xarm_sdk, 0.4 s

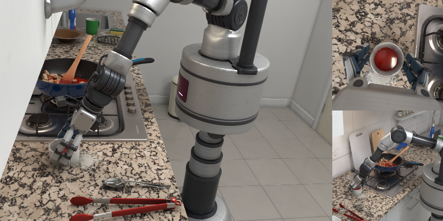R 589 323 38, 49 -4 -87, -9 -100 0, 102. Camera 509 1237 633, -21 -87 -44, -98 18 11
arm.set_servo_cartesian([588.8, 323.0, 38.4, -179.7, -29.6, -5.1])
arm.set_gripper_position(722)

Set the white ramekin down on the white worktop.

arm.set_servo_cartesian([581.2, 323.1, 51.5, -179.7, -29.7, -5.1])
arm.set_gripper_position(849)
